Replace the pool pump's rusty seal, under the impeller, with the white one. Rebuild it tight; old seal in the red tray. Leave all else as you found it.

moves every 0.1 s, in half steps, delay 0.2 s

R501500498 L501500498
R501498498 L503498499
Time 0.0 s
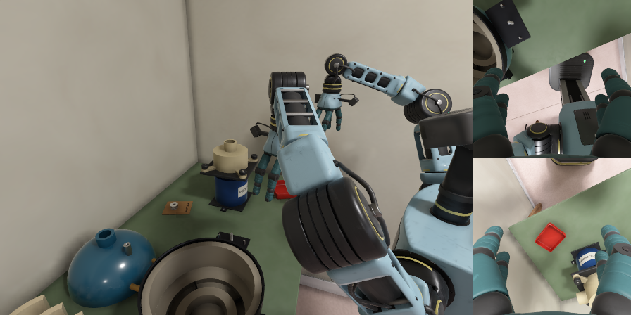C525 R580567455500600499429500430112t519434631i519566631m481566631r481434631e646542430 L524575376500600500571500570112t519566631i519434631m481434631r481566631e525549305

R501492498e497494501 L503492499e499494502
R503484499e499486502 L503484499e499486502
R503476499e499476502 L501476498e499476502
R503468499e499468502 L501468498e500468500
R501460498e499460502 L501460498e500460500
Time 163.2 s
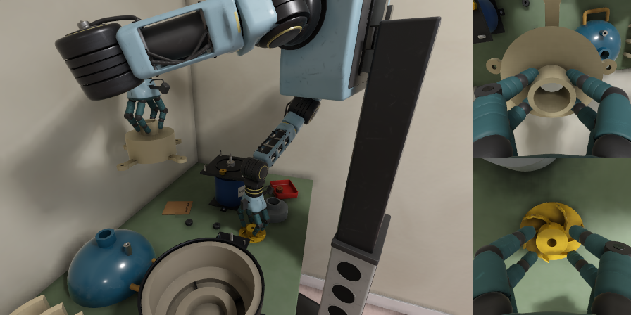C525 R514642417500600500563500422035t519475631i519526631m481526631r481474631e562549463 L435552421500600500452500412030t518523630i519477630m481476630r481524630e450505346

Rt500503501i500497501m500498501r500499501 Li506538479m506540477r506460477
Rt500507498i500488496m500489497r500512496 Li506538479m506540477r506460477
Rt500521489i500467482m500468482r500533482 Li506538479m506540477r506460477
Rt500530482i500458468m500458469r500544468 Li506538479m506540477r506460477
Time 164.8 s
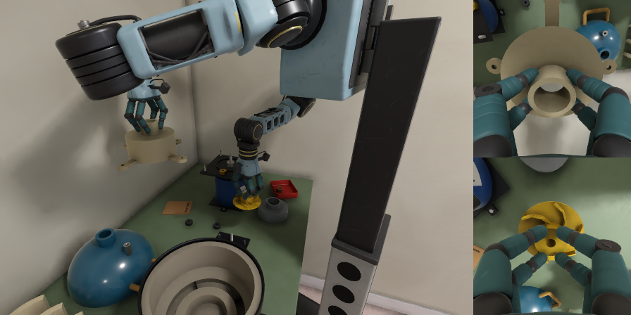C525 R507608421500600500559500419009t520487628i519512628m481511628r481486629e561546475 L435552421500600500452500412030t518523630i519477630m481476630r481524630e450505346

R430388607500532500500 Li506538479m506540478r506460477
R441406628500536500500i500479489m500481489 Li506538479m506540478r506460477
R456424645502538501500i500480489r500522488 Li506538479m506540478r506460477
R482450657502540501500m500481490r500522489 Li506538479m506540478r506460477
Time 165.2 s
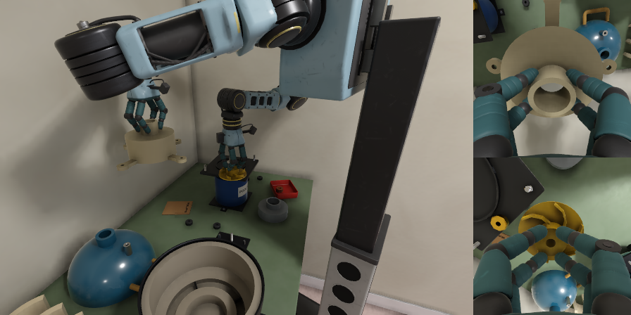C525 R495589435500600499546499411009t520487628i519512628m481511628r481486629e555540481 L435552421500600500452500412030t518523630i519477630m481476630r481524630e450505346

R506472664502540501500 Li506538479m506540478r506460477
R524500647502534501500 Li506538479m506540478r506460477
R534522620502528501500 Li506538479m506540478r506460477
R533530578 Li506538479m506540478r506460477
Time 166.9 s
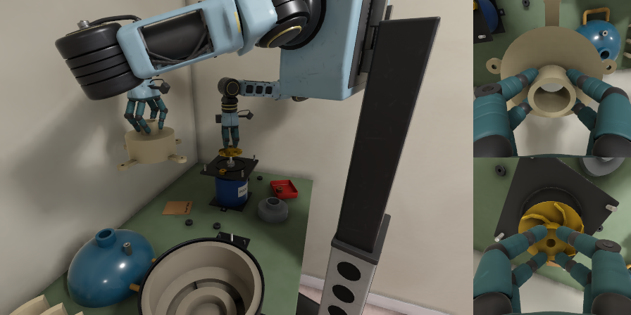C525 R494587472501600500516500401009t520487628i519512628m481511628r481486629e566535497 L435552421500600500452500412030t518523630i519477630m481476630r481524630e450505346

R504530500 Li506538479m506540478r506460477
R504534500 Li506538479m506540478r506460477
R503536499 Li506538479m506540478r506460477
R503532499 Li506538479m506540478r506460477
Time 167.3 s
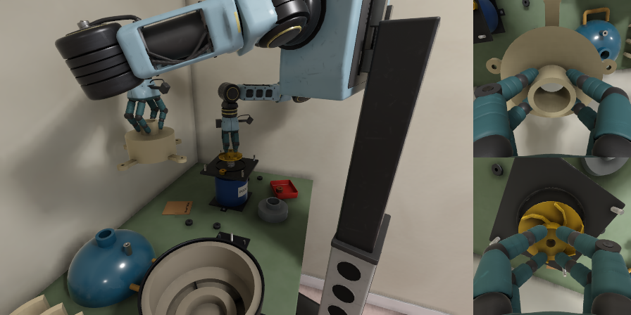C525 R494592472501600500516500401009t520487628i519512628m481511628r481486629e567536496 L435552421500600500452500412030t518523630i519477630m481476630r481524630e450505346

R503524499 Li506538479m506540478r506460477
R503514499 Li506538479m506540478r506460477
Li506538479m506540478r506460477
Li506538479m506540478r505460477
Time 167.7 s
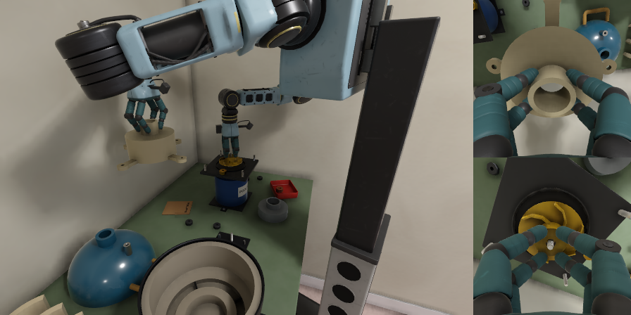C525 R494597472501600500516500401009t520487628i519512628m481511628r481486629e567537495 L435552421500600500452500412030t518523630i519477630m481476630r481524630e450505346

Li506538479m506540478r505460477
Li506538479m506540478r505460477
Li506538479m506540478r505460477
R503502499t499508497i500484492m500485492r500518491 Li506538479m506540478r505460477
Rt499499500i500496498m500498498r500505497 Li506538479m506540478r505460477
Rt499489503i500511502m500512502r500491502 Li506538479m506540478r505460477
Rt498486503i500515503m500516503r500487502 Li506538479m506540478r505460477
R503500499499500502500t499485503i500518503m500517503r500485503 Li506538479m506540478r505460477
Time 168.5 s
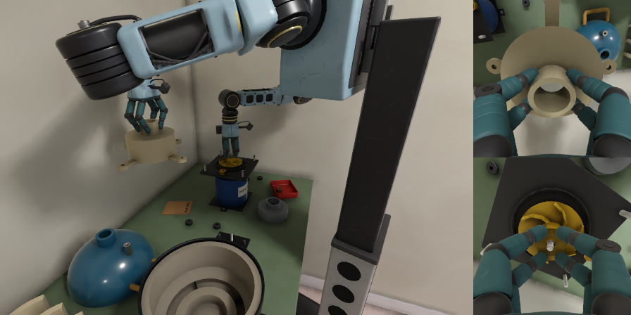C525 R494597472500600500516500401010t520487628i519512628m481511628r481486629e567537495 L435552421500600500452500412030t518523630i519477630m481476630r481524630e450505346

Rt499491501i500511502m500510502r500487502 Li506538479m506540478r505460477
Rt500497500i500504500r500495500 Li506538479m506540478r505460477
R504498500t500501500m500501500r500499500 Li506538479m506540478r505460477
Rr500502500 Li506538479m506540478r505460477
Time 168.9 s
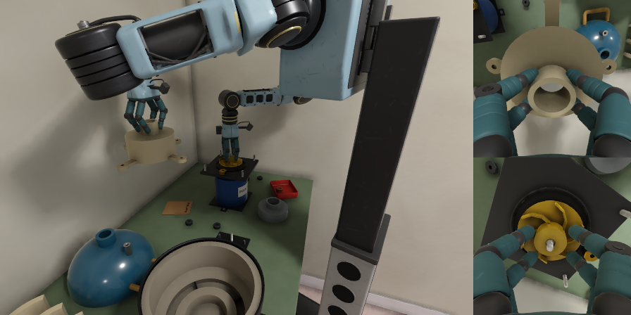C525 R494598472500600500516500401041t519471631i519528631m481527631r481472631e567537495 L435552421500600500452500412030t518523630i519477630m481476630r481524630e450505346

Li506538479m506540478r505460477
R503488499 Li506538479m506540478r505460477
R503470499t500501500i500499500m500499500r500501500 Li506538479m506540478r505460477
R495450485500480500500t500503499i500496499m500496499r500504499 Li506538479m506540478r505460477
R486438462500452500500t500507498i500491498m500490498r500510498 Li506538479m506540478r505460477
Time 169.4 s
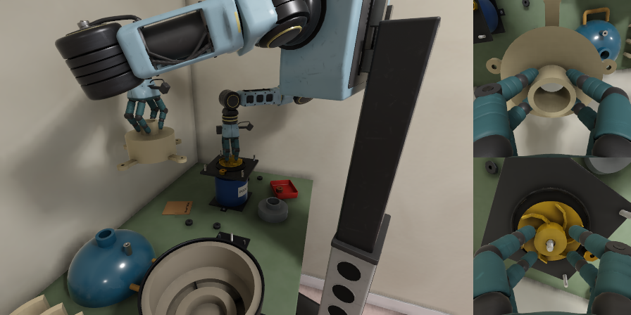C525 R494597472500600500516500401039t519473631i519527631m481527631r481473631e567537495 L435552421500600500452500412030t518523630i519477630m481476630r481524630e450505346

R477444440500422500500t500501500i500499500m500500501r500501500 Li506538479m506540478r505460477
R471462424501400498500t500498501m500502501 Li506538479m506540478r505460477
R469486416501388498500 Li506538479m506540478r505460477
R470506414500384500500 Li506538479m505540478r505460477
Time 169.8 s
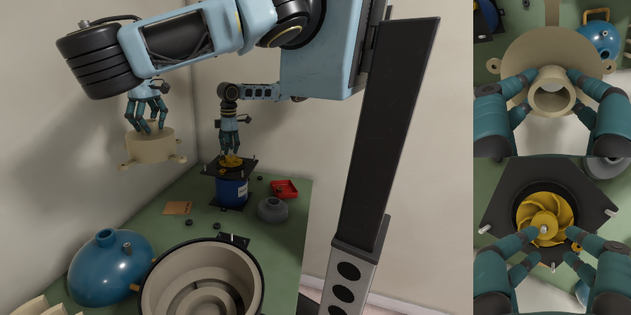C525 R492589468500600500535500406029t519477630i519522630m481521630r481478630e564535496 L435552421500600500452500412030t518523630i519477630m481476630r481524630e450505346

R475526424500398500500 Li506538479m505540478r505460477
R481544440499418502500 Li506538479m505540478r505460477
R491544463499446502500 Li506538479m505540478r505460477
R497532479499470502500 Li506538479m505540478r505460477
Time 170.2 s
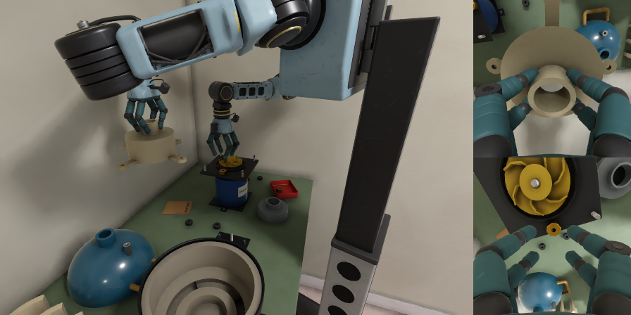C525 R487589454500600500582500443035t519474631i519525631m481525631r481475631e554532492 L435552421500600500452500412030t518523630i519477630m481476630r481524630e450505346

Li506538479m505540478r505460477
Li506538479m505540478r505460477
Li506538479m505540478r505460477
Li506538479m505540478r505460477
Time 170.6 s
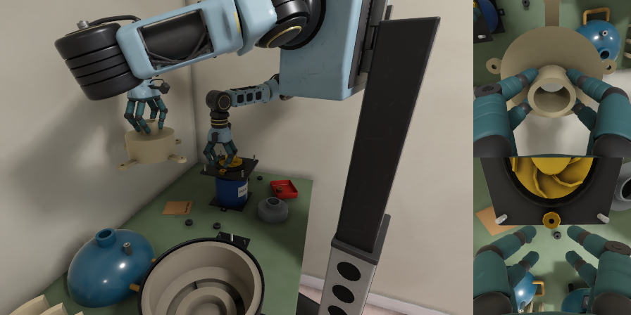C525 R485595449500600500594500465036t519474631i519525631m481526631r481475631e551532489 L435552421500600500452500412030t518523630i519477630m481476630r481524630e450505346

R503502502 Li506538479m505540478r505460477
R503512502500502500500 Li506538479m505540478r505460477
R503526502 Li506538479m505540478r505460477
R504540500500502500500 Li506538479m505540478r505460477
R504548500 Li506538479m505540478r505460477
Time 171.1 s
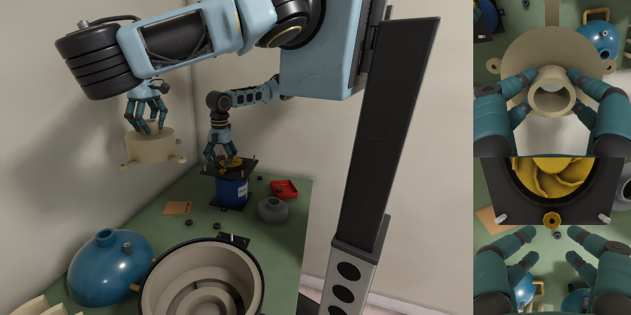C525 R485595449500600500594500465036t519474631i519525631m481526631r481475631e551532489 L435552421500600500452500412030t518523630i519477630m481476630r481524630e450505346

R504544500 Li506538479m505540478r505460477
R504536500 Li506538479m505540478r505460477
R503522499 Li506538479m505540478r505460477
R503512499 Li506538479m505540478r505460477
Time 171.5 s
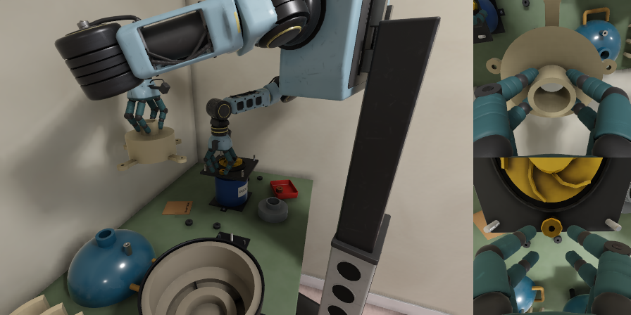C525 R485602450500600500593500464036t519474631i519525631m481526631r481475631e551534487 L435552421500600500452500412030t518523630i519477630m481476630r481524630e450505346

Li506538479m505540478r505460477
R504502500 Li506538479m505540478r505460477
Rt500502500i500499500m500499500r500501500 Li506538479m505540478r505460477
Rt500506500i500491500m500495500r500505500 Li506538479m505540478r505460477
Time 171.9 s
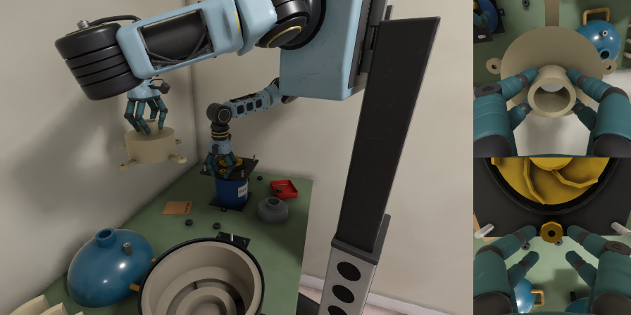C525 R485605449500600500593500464036t519474631i519525631m481526631r481475631e551535486 L435552421500600500452500412030t518523630i519477630m481476630r481524630e450505346

Li506538479m505540478r505460477
Rt500506500i500496500m500495500r500505500 Li506538479m505540478r505460477
Rt500506500i500496500m500495500r500505500 Lt500474488i506538479m505540478r505460477
Rt500501500i500501500m500495500r500505500 Li506538479m505540478r505460477
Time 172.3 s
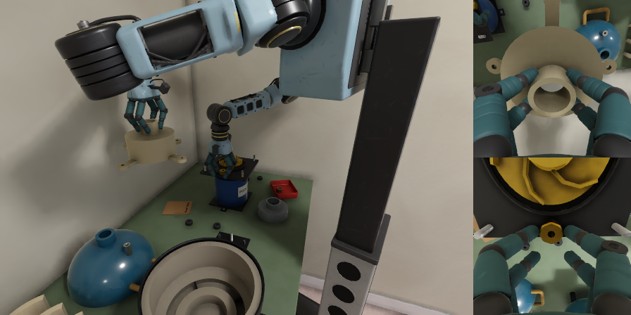C525 R486606450500600500593500464026t519478631i519520631m481523631r481478631e551535486 L435552421500600500452500412030t518523630i519477630m481476630r481524630e450505346

Rt500508497i500488496m500489496r500511496 Li505539479m505540478r505460477
Rt500520491i500469485m500472486r500528486 Li506539479m505540478r505460477
Rt500529484i500458473m500462474r500537475 Li506539478m505541477r505460476
Rt500525487i500462477m500473482r500527483 Li506539478m505541477r505460476
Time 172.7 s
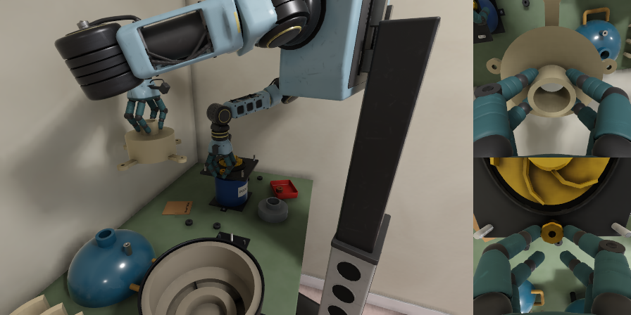C525 R486606450500600500593500464023t519481631i519520631m481517631r481484631e551535486 L435552421500600500452500412030t519523630i519477630m481476630r481524630e450505346

Rt500523489i500464480m500480488r500519488 Li506539478m505541477r505460476
Rt500521491i500466482m500482490r500517491 Li506539478m505541477r505460476
Ri500467482m500483490r500516491 Li506539478m505540477r505460476
Rt500520492i500468483m500484491r500516491 Li506539478m505540477r505460476
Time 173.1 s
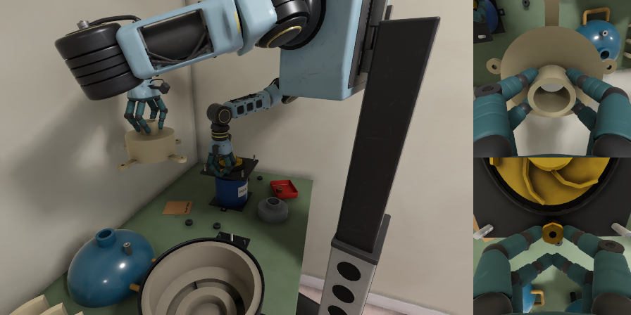C525 R486606450500600500593500464019t519483630i519518631m481505626r481495626e551535486 L435552421500600500452500412030t519523630i519477630m481476630r481524630e450505346

Rt500519492i500469484m500485492r500515492 Li506539478m506541477r505460476
R503494499t500517493i500471486m500487493r500513493 Li506539478m506541477r505459476
R503476499t500517494i500472487m500488494r500512494 Li506539478m506541477r505459476
R504452505500506500500t500516494i500473487m500489494r500511494 Li506539478m506541477r505459476
R506418520500522500500i500473488r500510495 Li506539478m506541477r505460476
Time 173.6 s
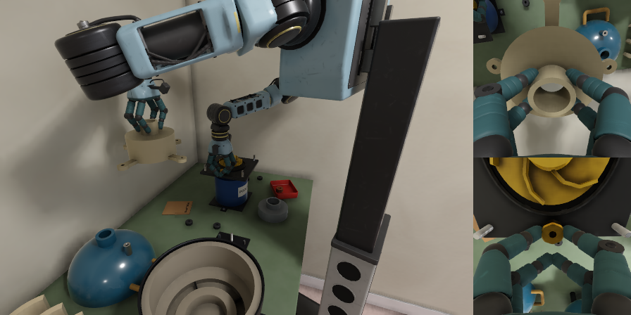C525 R486606449500600500593500464020t519483630i519518631m481505626r481495626e551535486 L435552421500600500452500412030t519523630i519477630m481476630r481524630e450505346

R509394541500544500500t500515494i500474488m500490495r500509495 Li506539478m506541477r505460476
R513390572500572500500t500515495i500475489m500491496r500508496 Li506539478m506541477r505460476
R514408592500592500500t500514495i500476490m500492496 Li506539478m506541477r506460476
R515452591500590500500 Li506539478m506541477r506460476
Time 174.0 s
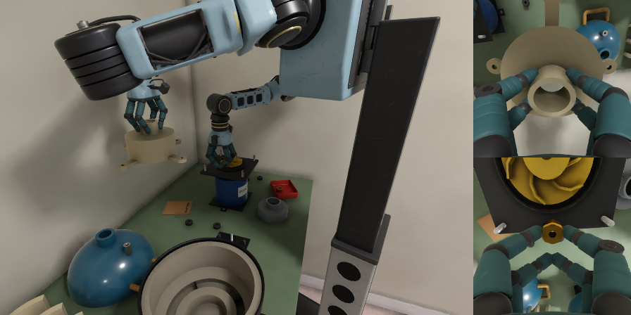C525 R486595452500600500589500455020t519483630i519518631m481506627r481494626e552533490 L435552421500600500452500412030t519523630i519477630m481476630r481524630e450505346

R513494572500572500500i500477490m500492496r500507497 Li506539478m506541477r506460476
R509512544500546500500t500513495m500493496 Li506539478m506541477r506460476
Ri500478491m500493497r500506497 Li506539478m506541477r506460476
Rt500513496m500494497 Li506539478m506541477r506460476
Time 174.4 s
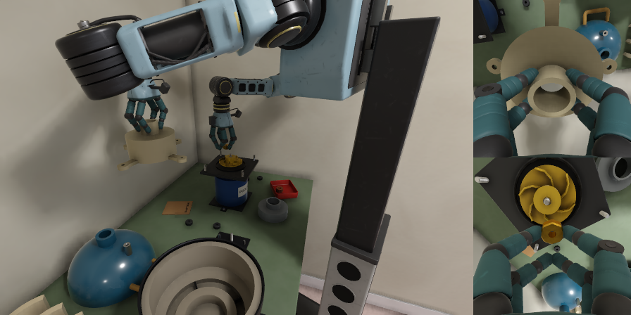C525 R487585465500600500560500420020t519482631i519518631m481506627r481494626e558531496 L435552421500600500452500412030t519523630i519477630m481476630r481524630e450505346

Ri500479491r500506497 Li506539478m506541477r506460476
Li506539478m506541477r506460476
Rr500505498 Li506539478m506541477r506460476
Rt500512496i500480492m500495498 Li506539478m506541477r506460476
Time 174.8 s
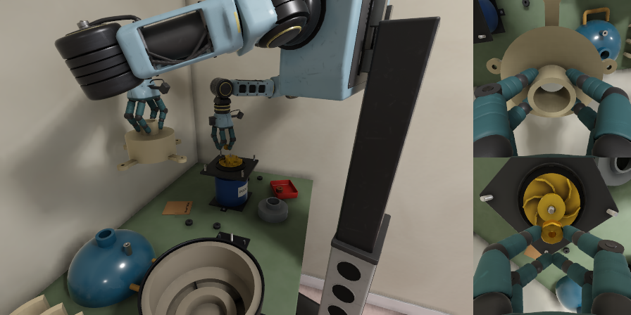C525 R487587468500600500552500414020t519482631i519518631m481506627r481494627e559532496 L435552421500600500452500412030t519523630i519477630m481476630r481524630e450505346

R506500502t500511497i500481493m500497499r500503499 Li506539478m506541477r506460476
R511506505i500482494 Li506539478m506541477r506460476
R516512508t500510497i500483494m500498499r500502499 Li506539478m506541477r506460476
R521518511i500484494r500501499 Li506539478m506541477r506460476
R523520512t500508497i500486495m500501500r500499500 Li506539478m506541477r506460476
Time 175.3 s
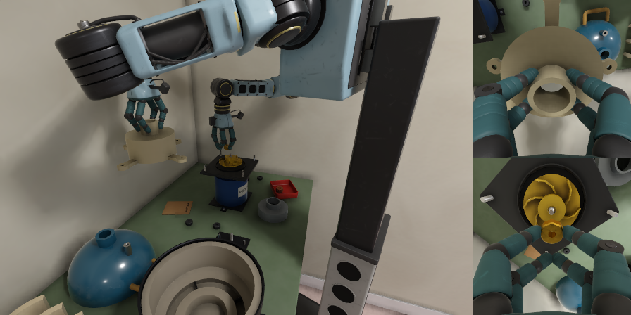C525 R488587468500600500552500414021t519482631i519518631m481506627r481493627e559532496 L435552421500600500452500412030t519523630i519477630m481476630r481524630e450505346

R518522509t500507498i500487496m500502501r500498501 Li506539478m506541477r506460476
R511522505i500488496r500498501 Li506539478m506541477r506460476
R506520502i500487495m500501500r500499500 Li506539478m506541477r506460476
R503516499t500508498i500486495m500499500r500501500 Li506539478m506541477r506460476
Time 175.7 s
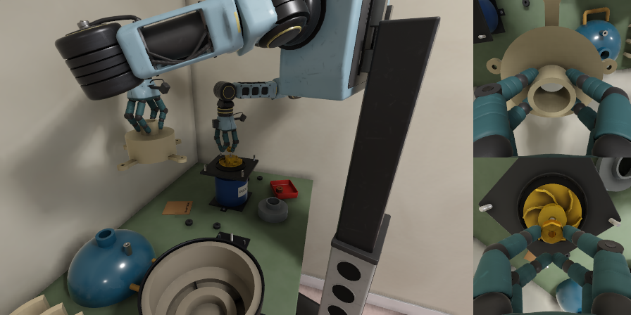C525 R490590470500600500552500414021t519481631i519518631m481507628r481492627e562533498 L435552421500600500452500412030t519523630i519477630m481476630r481524630e450505346

Ri500487495m500499499 Li506539478m506541477r506460476
Rt500508497i500486495 Li506539478m506541477r506460476
Li506539478m506540477r506460476
Ri500488496m500501500r500499500 Li506539478m506540477r506460476
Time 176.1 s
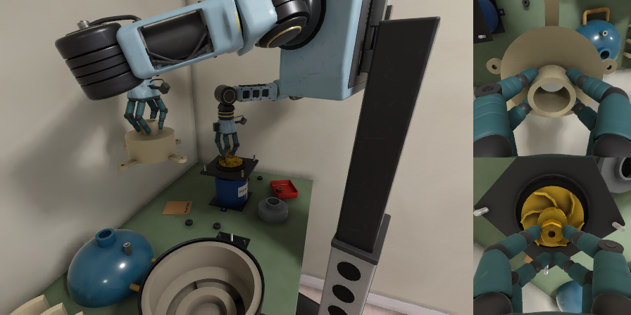C525 R491593470500600500552500414021t519481632i519518631m481508628r481492628e563533497 L435552421500600500452500412030t519523630i519477630m481476630r481524630e450505346

R504498500 Li506539478m506541477r506460476
Rt500510497i500484494m500498499r500502499 Li506539478m506541477r506459476
R504500500500504500500t500511496i500482493m500495498r500505498 Li506539478m506541477r506459476
R502502501500508500500t500512496i500480492m500494497r500506497 Li506539478m506541478r506459477
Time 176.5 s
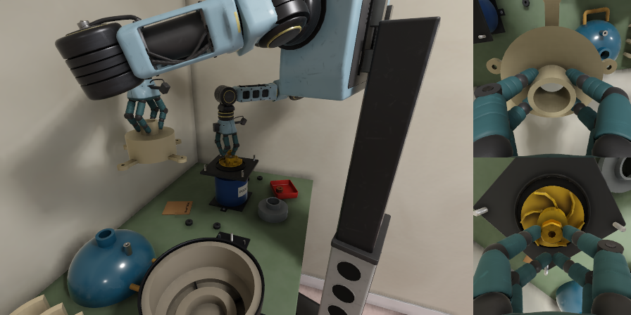C525 R491593470500600500552500414021t519481631i519518631m481508628r481492628e563533497 L435552421500600500452500412030t519523630i519477630m481476630r481524630e450505346

R502504504500522500500 Li506539478m506541478r506460477
R501504506500538500500i500481492m500496498 Li506539478m506541477r506460476
R502504508500558500500r500504498e502518482 Li506539478m506541477r506460476
R501502513500576500500t500511497i500482493m500497499r500503499 Li506539478m506541477r506460476
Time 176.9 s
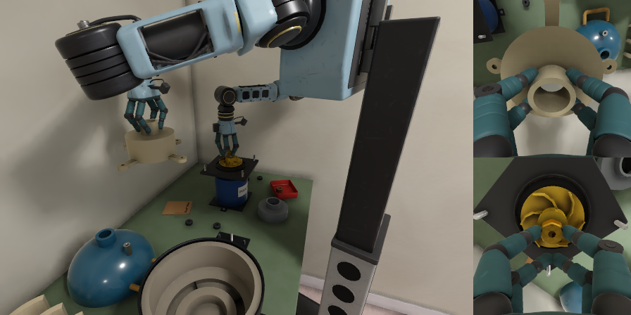C525 R490594471500600500546500411021t519482631i519518631m481506627r481494627e563534497 L435552421500600500452500412030t519523630i519477630m481476630r481524630e450505346

R502500511500570500500t500505498i500491497m500498499r500502499 Lt499475489i506539478m506541478r506460477
R502496508t500499500i500501500m500501500r500499500 Li506539478m506541478r506460477
Rt500497500i500502500m500502500r500498500 Li506539478m506541478r506460477
R502498501t500496500i500504500m500504500r500496500 Li506539478m506541477r506460476
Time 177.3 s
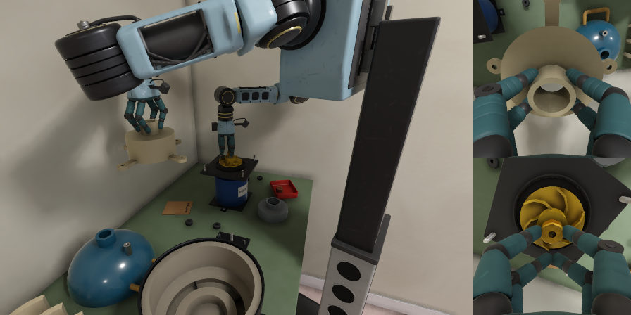C525 R490594472500600500511500401021t519481631i519519631m481506627r481493627e564536494 L435552421500600500452500412030t518523630i519477630m481476630r481524630e450505346

R499498497t500493500i500506500m500511502r500489502 Li506539478m506541477r506460477
R494500498t500499500i500502500m500510503r500491503 Li506539478m506541477r506460477
R487498499i500499500m500509503r500492503 Li506539478m506541477r506460477
R479498499t500503500m500506502r500494502 Li506539478m506541477r506460477
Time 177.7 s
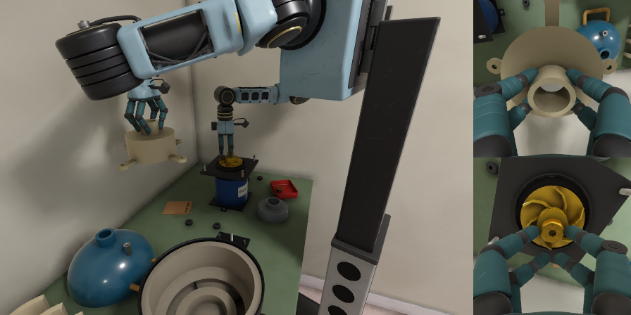C525 R490594472500600500506500400032t519476631i519524631m481512628r481487628e564537494 L435552421500600500452500412030t518523630i519477630m481475630r481524630e450505346

R490498489m500504502 Li506539478m506541477r506460477
R513498473m500503501r500497501 Li506539478m506541477r506460477
R544500481 Li506539478m506541477r506460477
R568500506 Li506539478m506541477r506460477
